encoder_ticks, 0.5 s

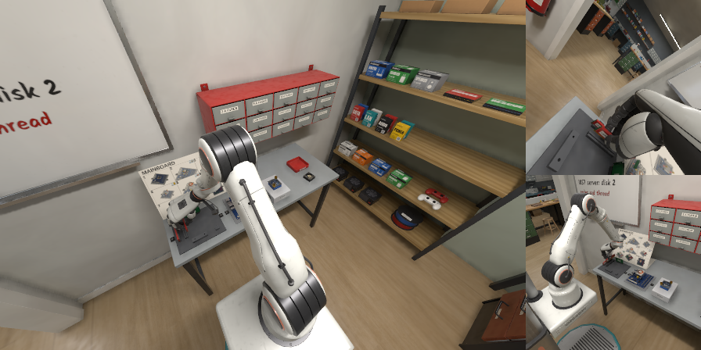R joints -5 37 109 -93 -52 44, 602 206 101, 23 12 -97, -2 99 11, 2, tips 21 56 177, 34 78 178, 9 79 178, -14 59 80, -31 59 73. Torso joints 578. Base. Camera 12 115 880, 61 -38 -70, -52 -85 0
1993,2466,3287,987,1454,2549,2,21,56,177,34,78,178,9,79,178,-14,59,80,-31,59,73,578,0,0,2048

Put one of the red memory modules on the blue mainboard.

2144,2461,3277,905,1350,2563,0,24,74,170,32,69,174,8,71,174,-15,62,79,-31,60,73,578,0,0,2048
